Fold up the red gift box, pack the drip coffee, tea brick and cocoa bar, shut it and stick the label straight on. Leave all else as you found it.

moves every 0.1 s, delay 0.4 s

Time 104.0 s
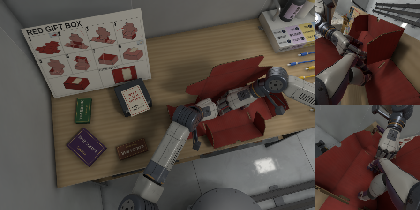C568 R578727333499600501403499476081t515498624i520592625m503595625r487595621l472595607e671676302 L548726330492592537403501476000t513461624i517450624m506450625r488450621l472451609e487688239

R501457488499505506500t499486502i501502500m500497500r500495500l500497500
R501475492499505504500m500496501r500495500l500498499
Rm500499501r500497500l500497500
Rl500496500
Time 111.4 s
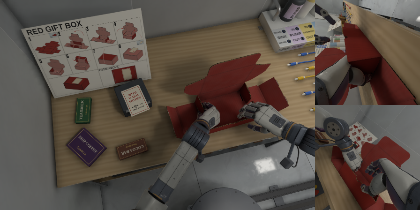C568 R584697314468591527431458559032t516526623i521572625m504574625r487573621l472575609e693691271 L548726330478573565403494475000t514462624i517449624m507450626r488452621l472452609e488693228

R529493531498480498500t500495501
R529494531498481498500e516462509
R529495531499480498500e506481505
R528497529499479499500
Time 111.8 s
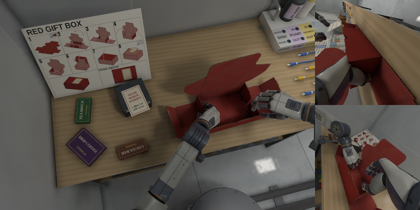C568 R595694322466592518416462539027t515528623i521569625m504571625r487572621l472574609e709668279 L548726330478573565404494474000t514462624i517449624m507450626r488452621l472452609e488693228

R528499528499478499500
R529506528499479498500
R534516529499479498500
R537525529499480498500
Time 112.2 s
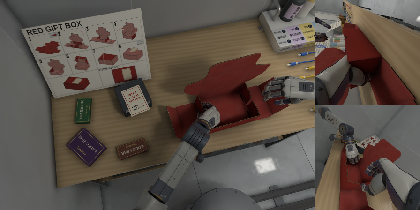C568 R606692332465594508408465517034t515523624i521571626m504571625r487572621l472574609e713658282 L548726330478573565404494475000t514462624i517449624m507450626r488452621l472452609e488693228

R535530526499482499500
R529530521499486498500
R523526516499489498500
R516520512500492498500 L496518498505501502500
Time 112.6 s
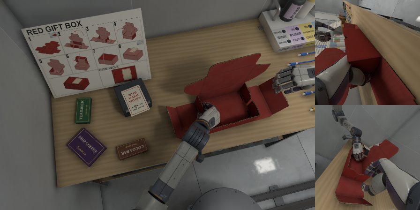C568 R619696342466594498406466492034t515523624i521571626m504571625r487572621l472574609e709661286 L548726330478573565404494475000t514462624i517449624m507450626r488452621l472452609e488693228

R508511507
hold
hold
hold
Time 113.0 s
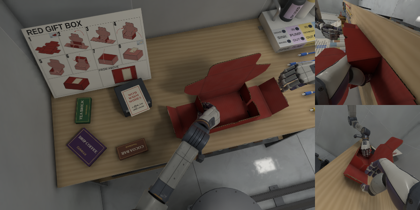C568 R629705347468594492408467477034t515523624i521571626m504571625r487572621l472574609e703664290 L548726330478572565404494475000t514462624i517449624m507450626r488452621l472452609e488693228

hold
hold
R498501502
hold
R497500502
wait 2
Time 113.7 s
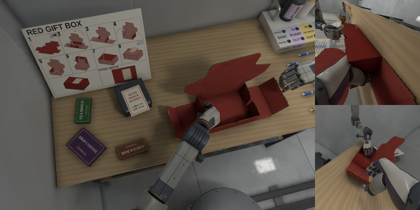C568 R630706348469595492408468476034t515523624i521571626m504571625r487572621l472574609e703664290 L548726330478572565403493475000t514462624i517449624m507450626r488452621l472452609e488693228

R499501501
R499502501t500503500i500495499m500497500r500497500l500496500
R496511502499499502500t500505500m500496500r500495500l500495500
R492522502498498504500i500494500m500496500l500495500
R489527501498498504500t500504500m500496500r500495500l500495500
R489522500t500503500i500496500m500496500r500495500l500495500
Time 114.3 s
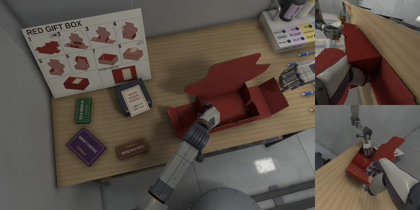C568 R630706348469595492408468476033t515523624i521571626m504571625r487572621l472574609e702664290 L548726330478572565403493475000t514462624i517449624m507450626r488452621l472452609e488693228

R489517499t500503500i500495500m500496500r500495500l500495500e495505501
R489515498t500504500i500495500m500496500r500495500l500494500
R492510500t500504500i500495500m500496500r500495500l500494500
Rt500504500i500495500m500496500r500495500l500494500
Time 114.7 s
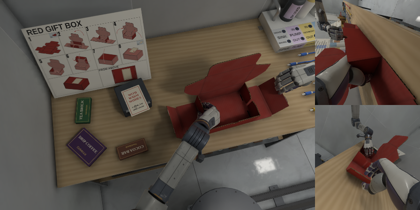C568 R627713348465593490410463475022t515528624i521565625m504566625r487565621l472567609e698669291 L548726330478572565403493475000t514462624i517449624m507450626r488452621l472452609e488693228

R498502502t500504500i500495500m500496500r500495500l501494500
Rt500504500i500495500m500496500r500495500l501494500
Rt500504500i500494500m500496500r500495500l500495500
Rt500504500i500495500m500496500r500495500
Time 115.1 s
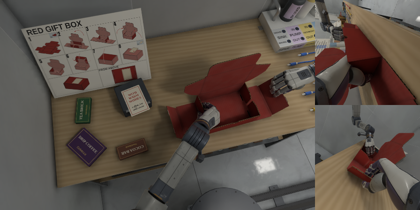C568 R624717347465593490410464475012t515533624i521559625m504561625r487559622l472560609e697670291 L548726330478572565403493475000t514462624i517449624m507450626r488452621l472452609e488693228

R497496500500500498500t500504500m500496500r500496500
R494490500501500495500t499500500i500499499m500496500
R489482499502500492500t500502499i500498499m500498500r500498500l501499500
R484476497503500488500t500508497i500494498m500500499r500495500l501496500
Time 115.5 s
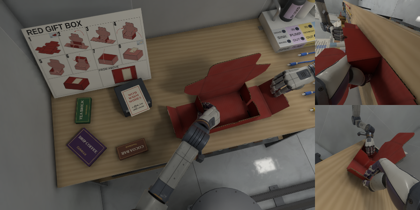C568 R624717347465593490410464475003t515536625i521553626m504556625r487553622l472554609e697670291 L548726330478572565403493475000t514462624i517449624m507450626r488452621l472452609e488693228

R477471495504500485500t501515495i499491498m500499499
R471468494505500483500t502520493i499489496m500498498r501496498
R463469492505500481500t502519493r501494497
R456471490506500480500i499492497m500498499
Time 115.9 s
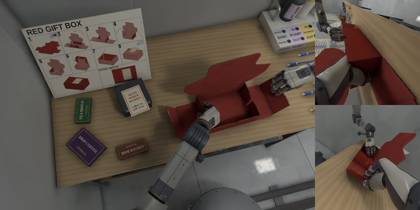C568 R621712346474596492407472474001t515536625i521552626m504553625r487551622l473552609e698667293 L548726330478572566403494475000t514462624i517449624m507450626r488452621l472452609e488693228

R450478488506500480500r501496498l500498499
R447484487506500480500i499494498e456484532
R448492487505500481500
R451497488505500482500
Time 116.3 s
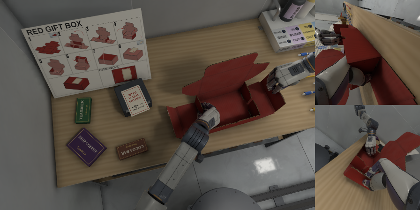C568 R610700343497600499404497473000t515536625i521549625m504551623r487549622l473550610e693660301 L548726330479572567403494475000t514462624i517449624m506450625r488452620l472452609e488693227

R461503491504500487500
R472505494503500491500t502517494i500495498r500497499l501497499
R494504501500501499500t501507498i500498499r500499499l501499500
R516501507498501507500t500499500i500501500m500501500r500501500l500501500
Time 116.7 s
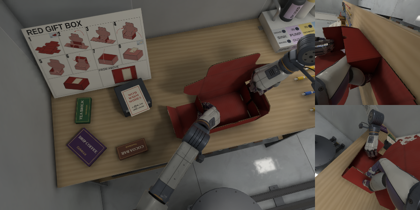C568 R593695338522597506406523473000t515536625i521549625m504551623r487550622l472551610e676655312 L548726330477572566404493474000t514462624i517449624m506450626r488452621l472452609e489693227

R535501512496501515500t500497500i500503500m500503500r500503500l498504501
R545504515495500519500t500501500i500502501m500501500r500501500l499501500
R545510515494500520500t500500499i500504501m500502500r500502500l500502500
R542515515494500519500t500499499i500505500m500503500r500503500l500503500
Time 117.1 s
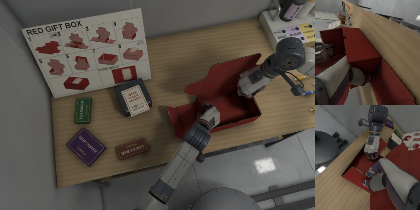C568 R589695337527596507408528474001t515534625i521549625m504551623r487550622l473551610e671654313 L548726330477572565404493474000t514462624i517449624m506450626r488452621l472452609e489693228

R534517512494500517500t500485499i499518500m500513501r500518500l500519499
R527515510495500515500t500490500i500518501m500513502r500517501l500511499
R519501507496500512500t500489500i500517500m500514502r501517500l501512499
R512483505497500511500t500491500i501514499m500515501r501514499l501513500e514495493
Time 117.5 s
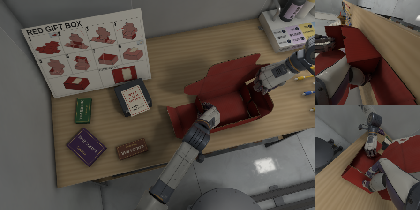C568 R604698342503600501404503473005t515533624i521552626m504553623r487552622l472554610e689659304 L548726330477572566404493474000t514462624i517449624m506450626r488452621l472452609e489693227

R514475502496500512500t500493500m500512500r500509499l500513500
R523480500495500514500r500506499l500510499
R533494497494500515500m500503500l500504499
R537502495495500516500r500501500
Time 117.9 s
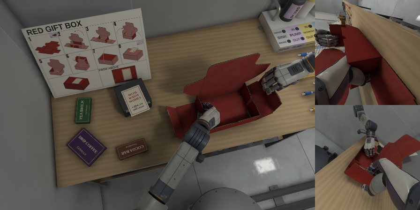C568 R612699344486599496405485473036t515520624i521572626m504570625r488572622l472571610e696661298 L548726330478572566404493475000t514462624i517449624m506450625r488452621l472452609e488693227

R536507495495500515500
R531508495496500513500
R520506498497500509500
hold
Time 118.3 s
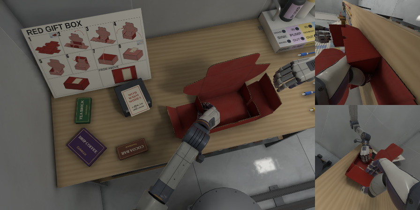C568 R622693342467594491410466475048t515515624i521578625m504578625r488578621l472580609e705661291 L548726330478572566404493475000t514462624i517449624m506450625r488452621l472452609e488693227

hold
hold
hold
hold
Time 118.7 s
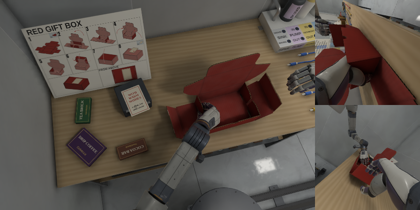C568 R631695340454588488415453476048t515515624i521578625m504578625r488579622l472581609e709662285 L548726330478572566404493475000t514462624i517449624m506450626r488452621l472452609e488693227

R493517500498500505500t500501500r500499500l500499500
R488532498496500511500r500498500l500498500
R484541497495500513500t500506500i500498500m500499500
R483536497496500512500t501508499i500496500m500498500e484524497
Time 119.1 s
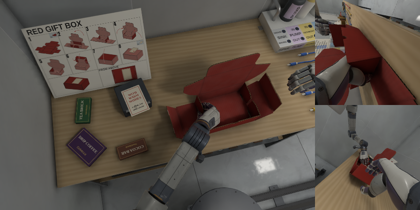C568 R631695340455588487415453476048t515515624i521578625m504578625r488579622l472581609e709662285 L548726330478572566404493475000t514462624i517449624m506450626r488452621l472452609e488693227

R477524493496500512500t500505500i500498500m500499500l500501500
R471514489496500513500t500497500i500502500m500502500r500503500l500503500
R465506487496501515500t500491500i500506500m500504500r500504500l500504500
R464504488496501515500t500491500m500505500r500505500l500504500
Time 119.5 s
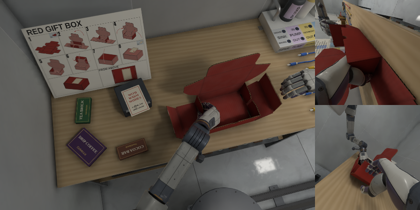C568 R626706339442580483423440478042t515520624i521576625m504577625r488577622l472579609e704671284 L548726330478572566404493475000t514462624i517449624m506450626r488452621l472452609e488693227

R465505489496500514500t500493500i500505500m500505500r500504500l500503500
R467506491496500510500t500495500i500505500r500504500l500503500
R469503492499500502500i500503500m500503500e489508500
R469500492501500494500e498498504
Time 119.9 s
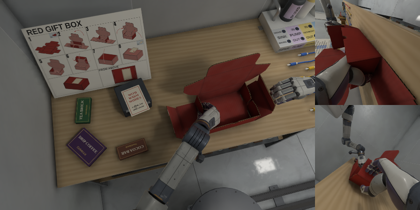C568 R614709334429567480435426482050t515515624i521580625m504580625r488580622l472583609e698679281 L548726330477572566404493474000t514462624i517449624m506450626r488452621l472452609e488693227

R473498493503500490500
R478500495503500489500
R482501497503500489500 L496518499
R484501497503500489500t500498501i500502501m500502501r500502500
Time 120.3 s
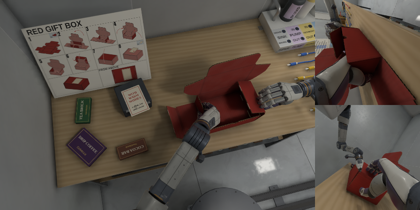C568 R602710330425563479439422483059t515510624i521584625m504584625r488584622l472586609e693683281 L548726330477572566404493474000t514462624i517449624m506450626r488452621l472452609e489693227

R487503497504500487500
R490505499505500484500i500501500
R491507499505500482500
R491507499504500482500t500503500i500502500m500495500r500495500l500497500
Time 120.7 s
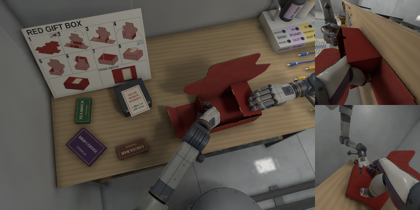C568 R595710328435573481429432481060t515509624i521584625m504585625r488585622l472586609e693681284 L548726330477572566404493474000t514462624i517449624m506450625r488452621l472452609e489693227

R494508500503499482500i500502500
R496509501501498482500t500499499i500499500m500500499r500495500l500497500e495484518
R497510501500498483500t501506500i500494500m500501500e493485518
R497510500499498484500t500504500m500501500
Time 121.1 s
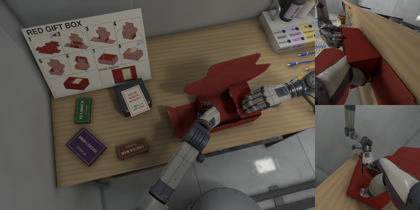C568 R593712327452586486417450477063t515508625i521586625m504586626r487585622l472585609e694676288 L548726330477572566404493474000t514462624i517450624m506450625r488452621l472452609e489693227

R499509501499499486500t500507500i500494500m500497500r500499500l500498500
R500508501499499489500t500505500i500495500m500496500l500496500
R500508502499499491500t500505499i500495499m500495499l500496500
R500507501498499492500t500505499i500495499m500495499r500499500l500496500
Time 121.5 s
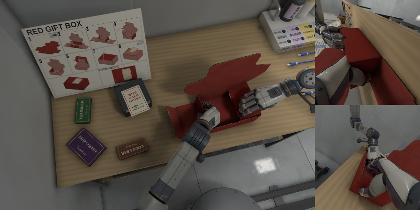C568 R593715327469594486409467475058t515511625i521584625m504585625r488581622l473582609e693672293 L548726330477572566404493474000t514462624i517450624m506450625r488452621l472452609e489693227

R500507501498499492500t500505500i500495500m500496500l500496500
R500506501498499492500t500505499i500496500m500497500l500496500
R500507501498499493500i500496500m500497500r500499500l500497500
R500506501498500494500t501505499i500496500m500496500l500497500
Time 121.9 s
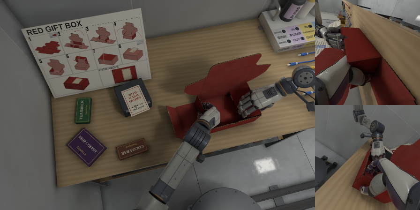C568 R594718327484598484405481474047t515517624i521578625m504580625r488580622l473578609e689669298 L548726330477572565404493474000t514462624i517450624m506450625r488452621l472452609e489693228

R501505502498500495500t501505500i500496500r500499500
R501505502498500495500t501506500i500496500m500497500r500499500l500498500
R501505502497499495500t500507499i500495499m500496499r500498500l500497500
R501505502497499494500t500507499i500493499m500495499l500497500
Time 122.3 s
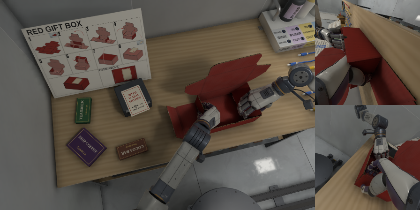C568 R595720326493598482404488473039t515521623i521574625m504576625r488579622l473574609e687668300 L548726330477572565404493474000t514462624i517450624m506450625r488452621l472452609e489693228

R500504502497500493500t500507499i500493499m500495499r500498500l500497500
R500505503498500492500t500507499i500492499m500495500r500498500l500498500
R500505504498500492500t500508499i500492499m500495500r500498500l500498500
R501506504498500491500t500510498i500491498m500494499r500498500l500497500
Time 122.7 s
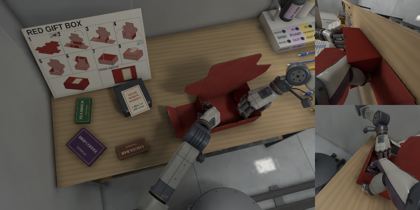C568 R596721326499598479404493473030t515526623i521571625m504572624r488577622l473571609e685668302 L548726330477572565404493474000t514462624i517450624m506450625r488452621l472452609e489693228

R501506505498500491500t500510498i500490498m500494499r500497499
R501506505498500491500t500511497i500489498m500493499l500497500
R500506505498500492500t500511497i500489498m500493499r500497500
R500506505499500492500t499511496i499489497m500493498l500497500
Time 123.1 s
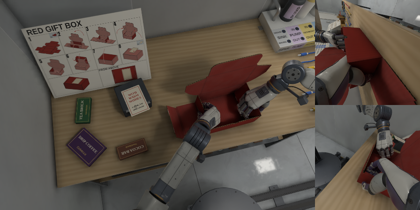C568 R596722327509597476404502473024t516530623i521568625m504570625r488575622l473568609e681666304 L548726330477572565404493474000t514462624i517450624m507450626r488452621l472452609e489694228

R501506504t499513496i499489497m500493498
R501505503500500497500t499513496i499489496r500497500l500498500
Ri500489497m500494499
Rt499513496i500488497m500494499r500497499l500498500
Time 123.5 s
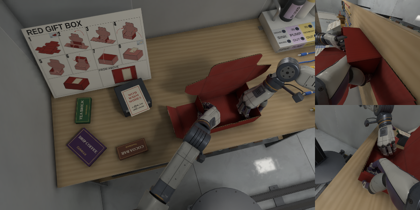C568 R597723327519595474404511473016t517534622i521564625m504566624r488572621l473565609e677665306 L548726330476572565404492474000t514462624i517450624m506450626r488452621l472452609e489694228

Rt499514495i499487496m500493498r500497499
Rt500516495i499486496m500492498
Rt500517494i499486495l500498500
Rt500518493i499485494m501492497r500498500
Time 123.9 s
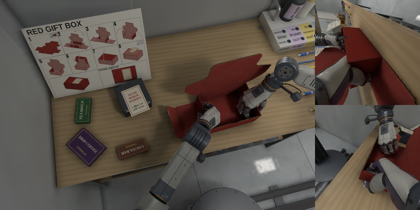C568 R598723327521594474405514473012t516536622i521562625m504564624r488569621l473563609e677665307 L548726330476572565404492474000t514462624i517450624m506450626r488452621l472452609e489694228

R500504503499501499500t500520492i499484494m501491497l500498500
R499505503494502498500t500519493
R499507503488502495500t499517494i500486495m500492497r500499500
R499509503483503493500t499514495r500499500
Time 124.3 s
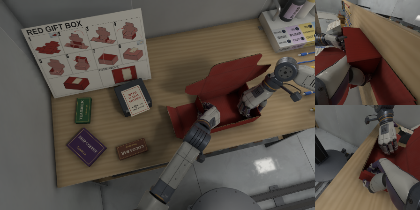C568 R598723327521594474405514473009t516537622i521561625m504562624r488567620l473561609e677665307 L548726330476572565404492474000t514462624i517450624m506450625r488452621l472452609e489694228

R499510502481503492500i499488496m500494498
R499511501480504492500t499513495i499490496l500499500
R501514501478504491500t503517493i499493497m500498499r500499500
R502518501480504493500t504519493i500493498m500497500 L496519500
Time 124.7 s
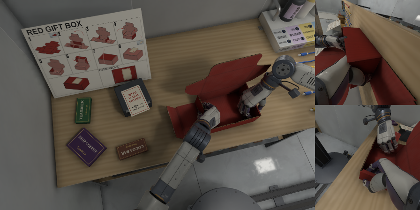C568 R598724328525589462405515473006t516538622i521559624m504560623r488565621l473560609e672666308 L548726330476572565404492474000t514462624i517450624m507450626r488452621l472452609e489694228

R503519501 L496520500
L496521500
hold
R504519501 L495521500
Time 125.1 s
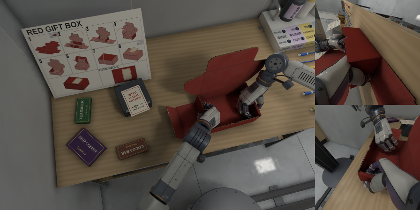C568 R597722327529582450405517473006t511534623i520554623m504556622r488564620l474560609e665666310 L548726330476572565404492473000t514462624i517449624m507450626r488452621l472452609e489694228

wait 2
R502515505492502498500t503513496i500497499
R500510509499501501500t501502500i500499500m500499500
R498505513505500504500t499498500i500502500m500502500r500502500l500502500
R496500515509500506500t498496500i500503500m500504500r500504500l500504500
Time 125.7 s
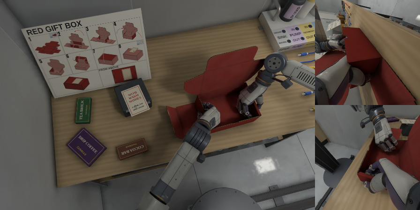C568 R597722327529582451405517473005t512534623i521553623m504555623r488564620l474560609e665666310 L548726330476572565404492473000t514462624i517449624m507450626r488452621l472452609e489694228

R496498513511499507500t498492500i500509500m500509500r500509500l500511500
R497498508512498507500t501480501i500520501m500519501r500520501l499520500 L495520499
R498501504513498506500t502476501i500526502m500523502r500519502l499523501 L495519499
R499502504514498506500i500524501r500515501 L496518499
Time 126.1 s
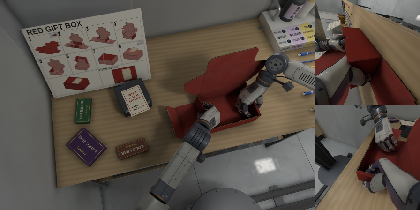C568 R596723330526589461405516473009t512532624i521556624m504558623r488566620l474561609e669666309 L548726330477572565404493474000t514462624i517450624m506450625r488452621l472452609e489694228

R499502504515498506500t502490500i500514500m500513501r500506500
R499502504515498506500m500507500l500504499e519497494
R499502504515498506500
R498503503514498506500
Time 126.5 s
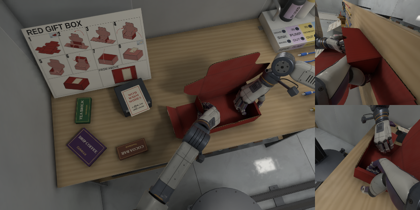C568 R596723333519596479405513473056t514510625i521581626m504580625r488586622l473586610e675666307 L548726330477572566404493474000t514462624i517450624m506450625r488452621l472452609e489693228

R495503503510499504500
R492503503
R489503503
R489503503
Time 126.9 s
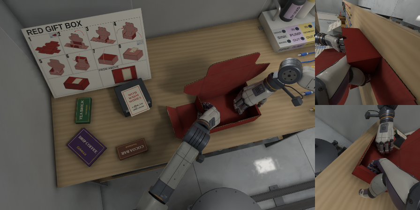C568 R596723334512599498404511473066t515506625i521587625m504587625r488588622l473590609e682665305 L548726330478572566404493474000t514462624i517450624m506450625r488452621l472452609e489693227

R492503503
hold
R499505502
R499509501
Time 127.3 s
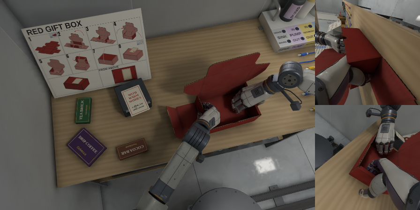C568 R593724335510599503404510473066t515506625i521587625m504587625r488588622l473590609e680666305 L548726330478572566404493474000t514462624i517450624m506450625r488452621l472452609e489693227

R499512501
R499513501
R500512502
Rm499502501
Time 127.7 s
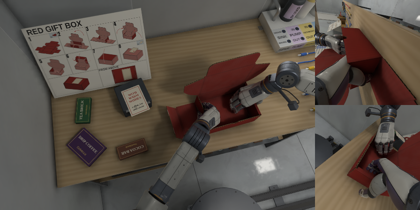C568 R592725335510599503404510473066t515506625i521587625m504587625r488588622l473590609e679666305 L548726330477572566404493474000t514462624i517450624m506450625r488452621l472452609e489693228

Ri500502501m499503501 L496519499
Ri499503501m499504501
hold
hold
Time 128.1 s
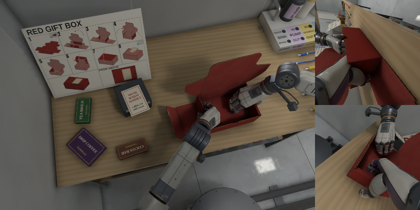C568 R591726335508600502404508473064t515506625i521586625m504585625r488588622l473590609e679667304 L548726330477572565404493474000t514462624i517450624m506450625r488452621l472452609e489693228

Ri499504500m500504501 L495515499t504474489i502513494m499508496
L495511499t501491497i501504499m499503499r500501500
Rm500505501 L496508500t500501500i500499500m500499500r500499500l500499500
Ri499505500 L496505500t500503500i499497500m501497500r500497500l500497500
L496499500t500504500i499494500m502495500r500493501l499495500
Ri498505500m499505501 L497492500503501500500t500515500i500486501m501485501r500484500l499477501
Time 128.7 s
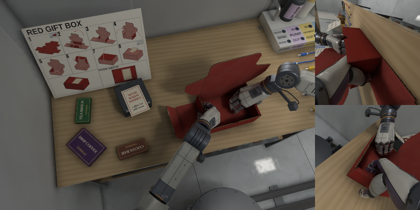C568 R591726335507600502404508473065t515506625i521586626m504586625r488588622l473590609e679667304 L548726330477572565404492474000t514462624i517450624m506450626r488452621l472452609e489693228

Rm499506501 L497482499497501497500t501518499i501481502m501479502r500479501
Ri498506500 L498475498489500494500t501515499i501486501m498484501r500484500l500485500
L498470498483500492500t501503500i501491500m498493499l501493499
L499471498480499491500t500497500m498499498l501496499
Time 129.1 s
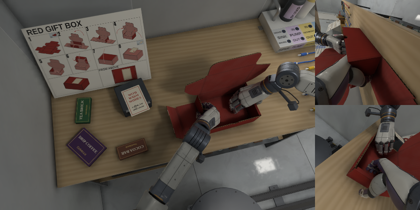C568 R591726335507600502404508473065t515506625i522586626m504586625r488588622l473590609e680667304 L547725329476571566404492474005t514467624i518447624m507447625r488447621l472449609e488693227

Ri498507500m499507501 L497472498480499491500i502498500r500499500
L495474498479498491500i502499500
L490477497479499491500m499500500
Ri497507499 L484479497480499491500
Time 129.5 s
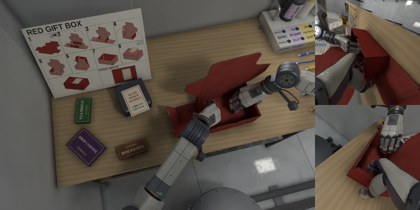C568 R591726335508600502404508473065t515506625i522586626m504586625r488588622l473590609e680667304 L547716328481581555403495475037t515481624i519431625m505429626r488429621l472429610e484688234

L468483493483500489500
Ri497507499 L452486490487500488500
L439491488489501488500e479486478
L438496489490501488500
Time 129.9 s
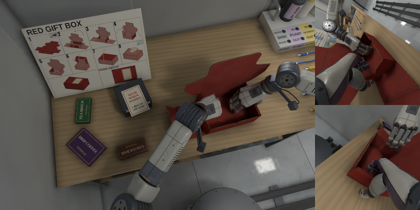C568 R592726335508600502404508473066t515506625i521586626m504587625r488588622l473590609e680667304 L545707325491594532403499474034t515478624i521429625m504429625r488428621l472426609e482682242

Ri499505500m499507501 L446503491492501486500
L456509493494501485500
Ri500505500 L467515494497501484500
L474517496499501484500
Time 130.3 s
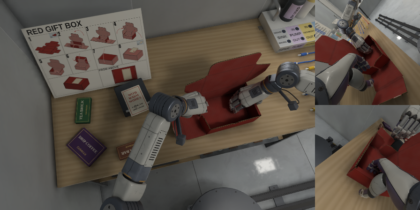C568 R591726335508600502404508473066t515506625i520588625m504587625r488588622l473590609e680667304 L528701320505599516404509474034t515478624i521429625m504429625r488428621l472426609e475677236

Ri500504500 L484514498500501489500
Ri500504500
L499502502500500499500
Ri500504500m499506502
